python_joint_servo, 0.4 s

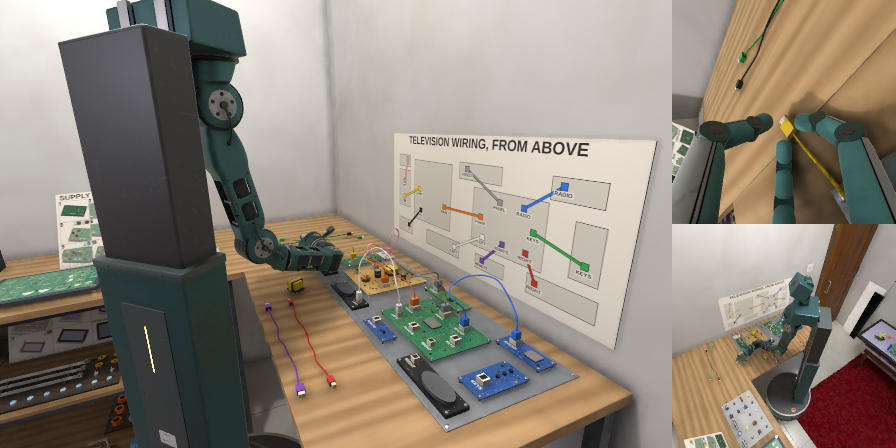R joints 27 6 68 102 -81 71, 523 38 825, 54 66 -53, -33 -41 -85, 28, tips 0 -23 152, 19 11 152, -19 11 153. Torso joints 700. Base. Camera -535 -575 1294, 87 39 -28, 40 -92 -5
arm.servo_j([0.476, 0.097, 1.191, 1.782, -1.419, 1.235])
arm.gripper.move(0.028)
arm.move_thumb(0.000, -0.023, 0.152)
arm.move_index(0.019, 0.011, 0.152)
arm.move_middle(-0.019, 0.011, 0.153)
torso.move(0.700)
base.move(0.000, 0.000, 0.000)

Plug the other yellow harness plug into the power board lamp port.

arm.servo_j([0.448, 0.111, 1.151, 1.795, -1.397, 1.202])
base.move(0.000, 0.000, -0.001)
